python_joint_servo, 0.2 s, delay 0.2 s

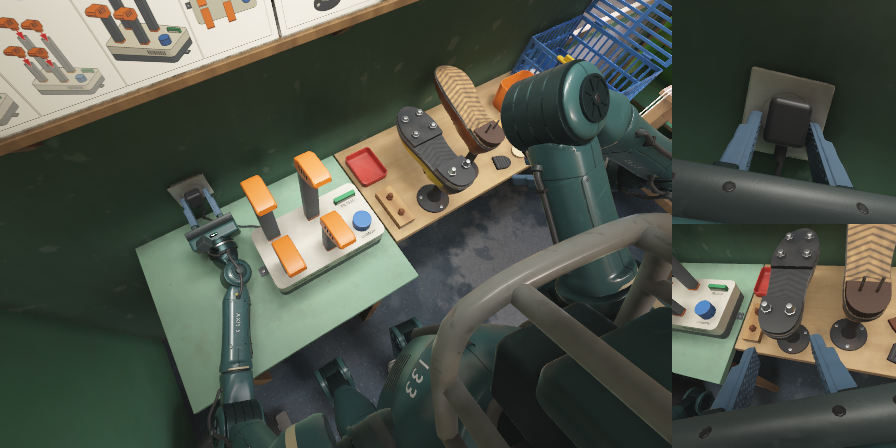R joints 127 -9 100 137 -88 -105 32, 328 -374 259, 68 34 -65, 44 -90 -1, 52. L joints 21 23 -25 82 -88 -26 -67, 657 266 120, 97 7 23, 8 -100 0, 44. Torso joints 368. Base. Camera 169 149 797, 37 -21 -90, -45 -89 2
right.servo_j([2.209, -0.163, 1.744, 2.395, -1.530, -1.824, 0.567])
right.gripper.move(0.052)
left.servo_j([0.360, 0.401, -0.444, 1.425, -1.533, -0.458, -1.165])
left.gripper.move(0.044)
torso.move(0.368)
base.move(0.000, 0.000, 0.000)

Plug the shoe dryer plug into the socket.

left.servo_j([0.331, 0.396, -0.387, 1.532, -1.125, -0.423, -1.590])
